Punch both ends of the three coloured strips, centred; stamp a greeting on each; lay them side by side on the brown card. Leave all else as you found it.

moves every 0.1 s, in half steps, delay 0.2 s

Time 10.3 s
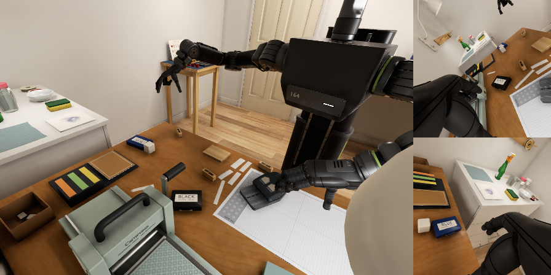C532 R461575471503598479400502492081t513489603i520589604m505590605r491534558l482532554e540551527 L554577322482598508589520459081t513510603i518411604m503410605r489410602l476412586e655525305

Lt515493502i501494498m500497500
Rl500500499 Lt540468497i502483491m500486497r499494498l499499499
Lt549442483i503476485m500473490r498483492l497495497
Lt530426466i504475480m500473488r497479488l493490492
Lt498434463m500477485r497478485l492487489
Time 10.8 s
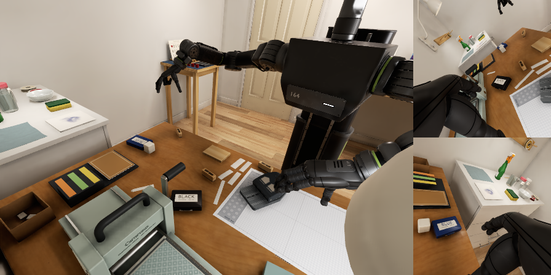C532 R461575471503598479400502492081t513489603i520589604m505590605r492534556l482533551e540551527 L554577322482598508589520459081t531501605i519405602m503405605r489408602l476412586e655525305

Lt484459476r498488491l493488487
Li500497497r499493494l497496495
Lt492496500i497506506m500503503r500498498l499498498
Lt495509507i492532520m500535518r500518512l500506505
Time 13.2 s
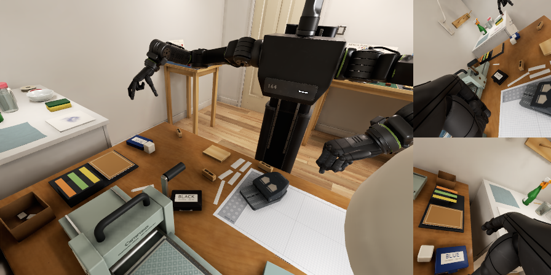C532 R436575448511598482410502457081t513489603i520589604m505590605r492534556l482533550e489551530 L576577343480598501598520494000t518463568i514460605m505463563r491466556l481468550e676525363

B481438579
B482442575
B483447569
B485453562
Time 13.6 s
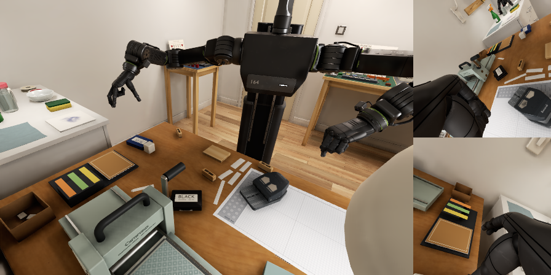C532 R424575430515598485422502437081t513489603i520589604m506590605r492534556l482533550e457551521 L585577360481598496596520517000t518463568i514460605m505463563r491466556l481468550e678525403

B486459553
B489467543
B491475532
B494484521
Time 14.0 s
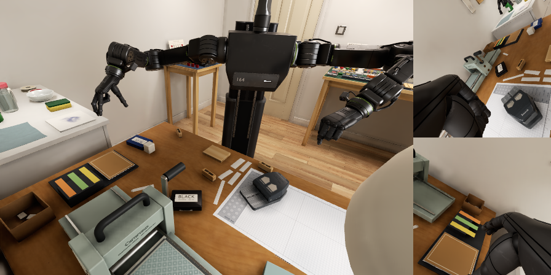C532 R418575414517598488435502424081t513489603i520589604m506590605r492534556l482533550e434551510 L590577375482598493592520534000t518463568i514460605m505463563r491466556l481468550e673525434

hold
hold
hold
hold
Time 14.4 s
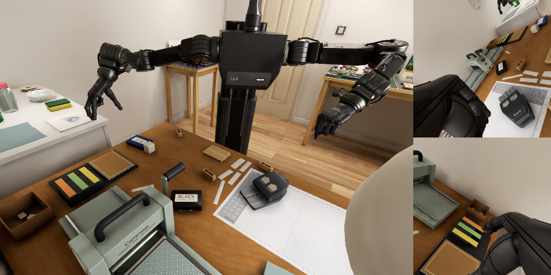C532 R417575408518598489440502420081t513489603i520589604m506590605r492534556l482533550e426551505 L590577380482598492589520541000t518463568i514460605m505463563r491466556l481468550e670525445

hold
hold
hold
hold
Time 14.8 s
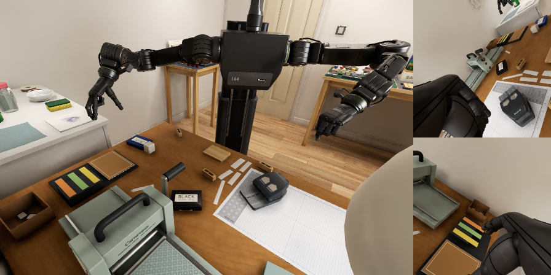C532 R417575408518598489440502420081t513489603i520589604m506590605r492534556l482533550e427551505 L591577380482598492589520540000t518463568i514460605m505463563r491466556l481468550e670525445

hold
hold
R503502497
R508510485500498497500e496504486
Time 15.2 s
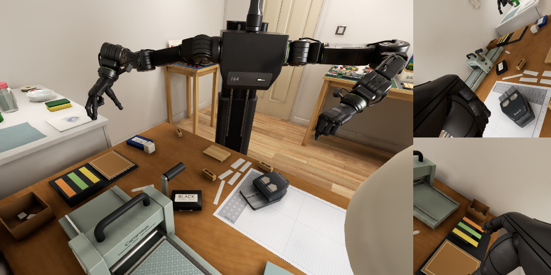C532 R417575408518598489440502420081t513489603i520589604m506590605r492534556l482533550e427551505 L591577380482598492589520540000t518463568i514460605m505463563r491466556l481468550e670525445

R513520471500496494500e494510473
R518530457500492492500e494514459
R524538444501490490500e492514449
R526544435501490490500e490508440
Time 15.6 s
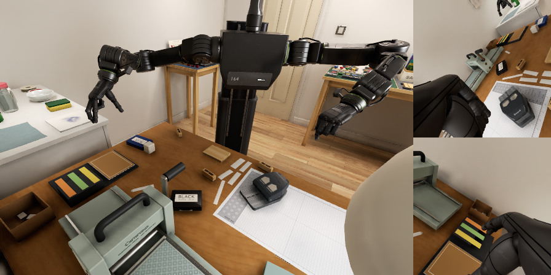C532 R418577405520597489441503419081t513489603i520589604m506590605r492534556l482533550e426552503 L591577380482598492589520540000t518463568i514460605m505463563r491466556l481468550e670525445

R527546428501490493500e489502431
R523546427503490497500e489496428
R515542427503492500500e491488427
R499538435504494504500e491478430
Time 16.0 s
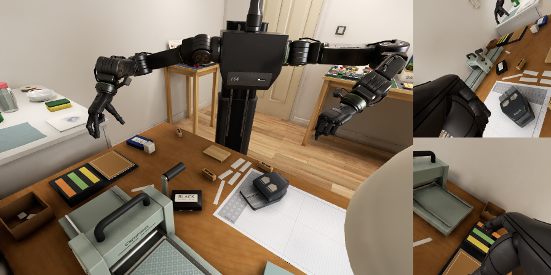C532 R423585393526596492447507416081t513489603i520589604m506590605r492534556l482533550e424553493 L591577380482598492589520540000t518463568i514460605m505463563r491466556l481468550e670525445

R481530443505498510500e491466435
R459524455505500515500e491456444
R439514469507506519500e493454454
R420506484505510521500e494450465
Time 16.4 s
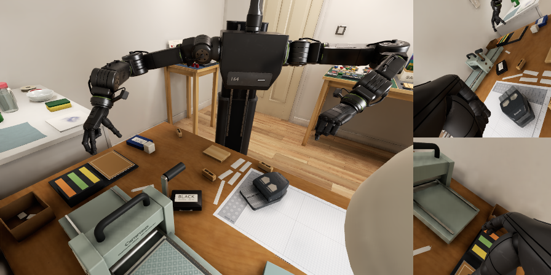C532 R422592382524597496450509414081t513489603i520589604m506590605r492534556l482533550e423550481 L591577380482598492589520540000t518463568i514460605m505463563r491466556l481468550e670525445

R409498499504512522500e495452476
R403494512504514522500e495452488
R406490520503514521500e497464497
R413488524502514518500e496470499
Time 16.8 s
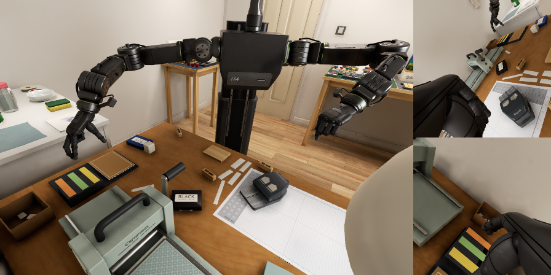C532 R409594379512599499445506417081t513489603i520589604m506590605r492534556l482533550e422542475 L591577380482598492589520540000t518463568i514460605m505463563r491466556l481468550e670525445

R429488525502512515500
R447488523502510510500
R470492516
R486496509
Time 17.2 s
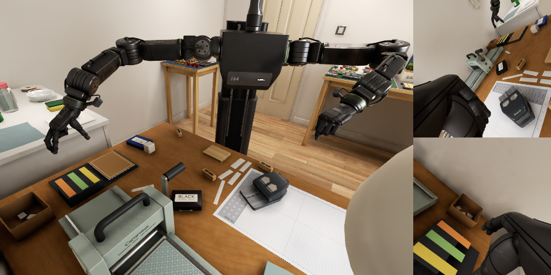C532 R393592383501600500437501422081t513489603i520589604m506590605r492534556l482533550e421534475 L591577380482598492589520540000t518463568i514460605m505463563r491466556l481468550e670525445

hold
hold
hold
R490522491t500504501i500493501m500496500
R475548477499500501500t500510501i500487501m500490500
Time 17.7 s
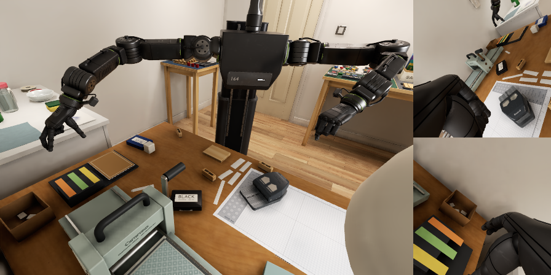C532 R391591384501600500437501423081t513489603i520589604m506590605r492534556l482533550e421534475 L591577380482598492589520540000t518463568i514460605m505463563r491466556l481468550e670525445

R458580463t500511501i500486501m500488500e521602441
R451596456t500513500i500489500m500488500
R454594456t500512500i500489500m500488500
R464580462500500503500t500512500i500489500m500488500
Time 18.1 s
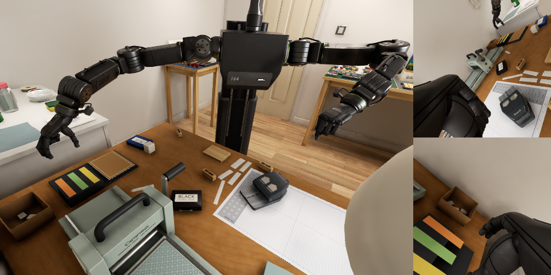C532 R386600380501600500436500423064t513500605i520575606m505579605r492534556l482533550e422543471 L591577380482598492589520540000t518463568i514460605m505463563r491466556l481468550e670525445

R480550477t500512500i500489500m500488500
Rt500511500i500495500m500489500
R499504499t500508500i500495500m500495500
Rt500503500m500496500
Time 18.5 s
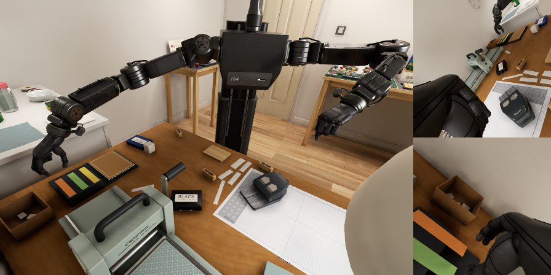C532 R380613374501600500437500423035t513515605i520561606m505563605r492534556l482533550e429556458 L591577380482598492589520540000t518463568i514460605m505463563r491466556l481468550e670525445

Rt500502499i500497499m500497499
Rt501512497i500493498m500492498r500500498l500500498
R507504495t500501500i501500500m500499500r500500499l501500500
R513516485i500502501m500502501l500500501
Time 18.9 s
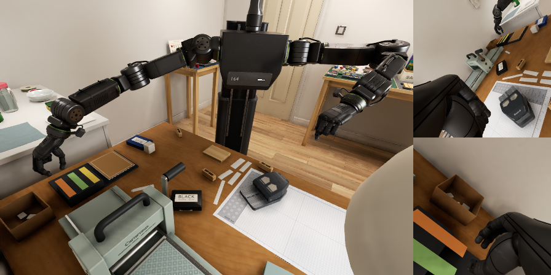C532 R380613373500600500436500423023t513521604i520557605m505557605r492534556l482533550e429557457 L591577380482598492589520540000t518463568i514460605m505463563r491466556l481468550e670525445

R517526481i500503501r500500501l500500501
R517530481
R514528488
R508524494
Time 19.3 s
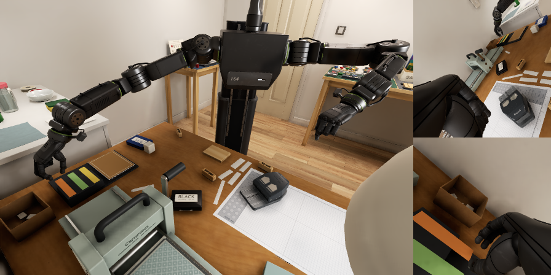C532 R382617371500600500437500423023t513522604i520557605m505558605r492533555l482533550e432559454 L591577380482598492589520540000t518463568i514460605m505463563r491466556l481468550e670525445

R506518500
hold
hold
hold
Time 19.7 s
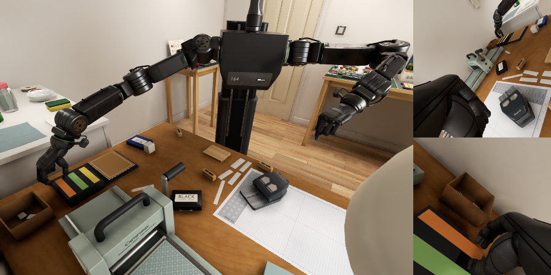C532 R383620369500600500437500423023t513521604i520557605m505558605r492534556l482533550e433561452 L591577380482598492589520540000t518463568i514460605m505463563r491466556l481468550e670525445

R501498501t500503500i500497500m500497500
Rt500505500i500495500m500495500
Rt500502500i500499500m500499500
Rt500502500i500499500m500499500r500500499l500500499
R501494501i500499499
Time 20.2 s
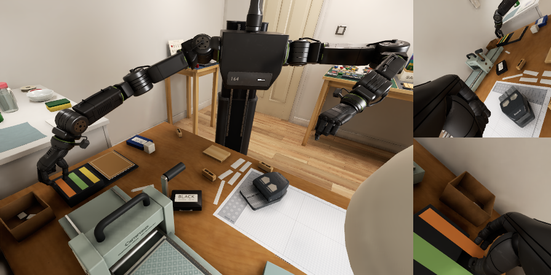C532 R383621369500600500437500423019t513523605i520555606m505556606r492534556l482533550e433561452 L591577380482598492589520540000t518463568i514460605m505463563r491466556l481468550e670525445

R504472504m500498499
R512448508
R537428522500496500500
R564420536500492500500t500503499i500499500
R593422549500488500500r500501499
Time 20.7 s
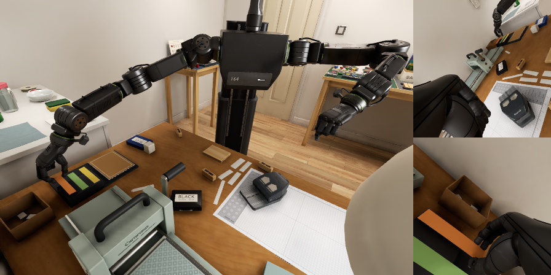C532 R384616370500600500436500423019t513523605i520554605m506555605r492533555l482533549e432560454 L591577380482598492589520540000t518463568i514460605m505463563r491466556l481468550e670525445

R613428551501484499500
R628442546501480499500
R638456538503478497500
R643470529501476496500
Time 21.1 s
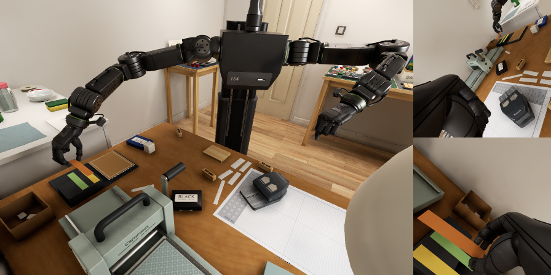C532 R398603377498600499442499419019t513523605i520554605m506555605r492534554l482533549e424548469 L591577380482598492589520540000t518463568i514460605m505463563r491466556l481468550e670525445

R647480522501474496500
R648486518500472497500
R648488515501472499500
R648488512501472499500
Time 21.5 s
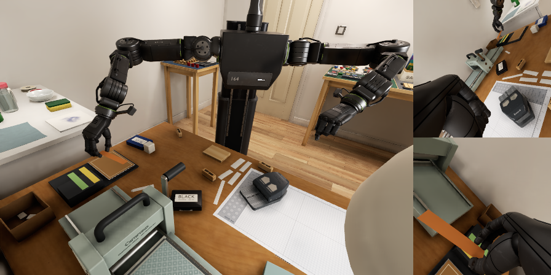C532 R422598381499600500453499411019t513523605i520554605m506555605r492534554l482533549e421536475 L591577380482598492589520540000t518463568i514460605m505463563r491466556l481468550e670525445

R646488508501470499500
R646488502500470497500e512566468
R647488495500468497500e520580456
R647488487500468497500
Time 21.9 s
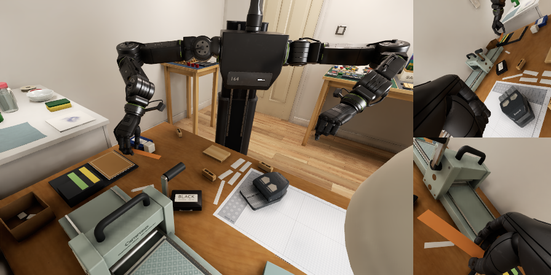C532 R450596383499600500471500404019t513523605i520554605m506555605r492534554l482533549e422542473 L591577380482598492589520540000t518463568i514460605m505463563r491466556l481468550e670525445

R645488480500468500500
R643490473500468500500e548576414
R641490466500468500500e549548404
R639490459499466499500e550520397
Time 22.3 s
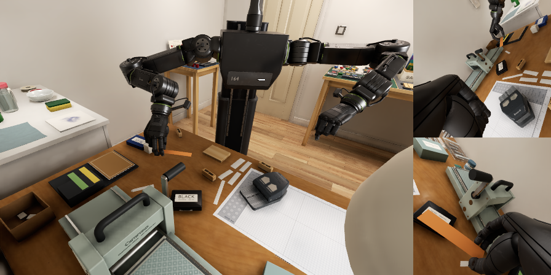C532 R471595381499600500486500401019t513523605i520554605m506555605r492534554l482533549e426554465 L591577380482598492589520540000t518463568i514460605m505463563r491466556l481468550e670525445

R636490453499466499500e554504392
R633492448500464497500e559490392
R632492444501466499500e564474390
R630492439499464499500e570468396
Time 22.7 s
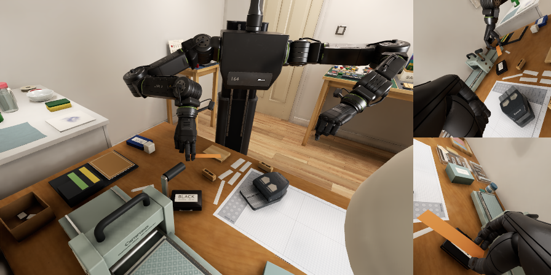C532 R495593373499600500506500400019t513523605i520554605m506555605r492534554l482533549e435560448 L591577380482598492589520540000t518463568i514460605m505463563r491466556l481468550e670525445

R626492441499466499500e577476405
R611492449499470499500e577490424
R588494459499476499500e568500443
R555496474e545502465
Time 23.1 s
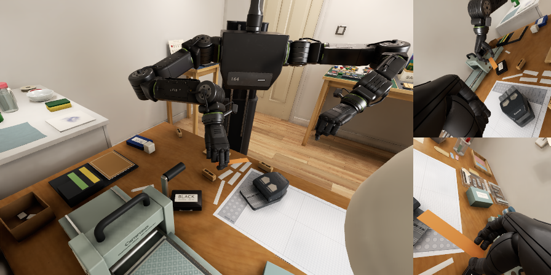C532 R517592363499600500526500404019t513523605i520554605m506555605r492534554l482533549e446556430 L591577380482598492589520540000t518463568i514460605m505463563r491466556l481468550e670525445

R526500489
R507500498500498497500
hold
hold
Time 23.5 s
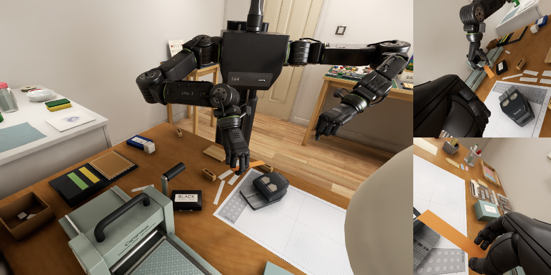C532 R526592359499600500534500406019t513523605i520554605m506555605r492534554l482533549e455555423 L591577380482598492589520540000t518463568i514460605m505463563r491466556l481468550e670525445

hold
R500524494499500501500
R499550486
R500584479
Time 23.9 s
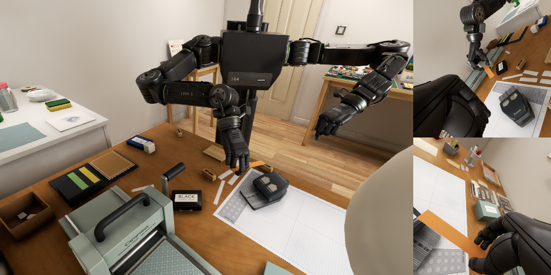C532 R526592359500600500534500406019t513523605i520554605m506555605r492534554l482533549e455556423 L591577380482598492589520540000t518463568i514460605m505463563r491466556l481468550e670525445

R501602472499500501500
R503610470497500503500
R503608473
R502590483
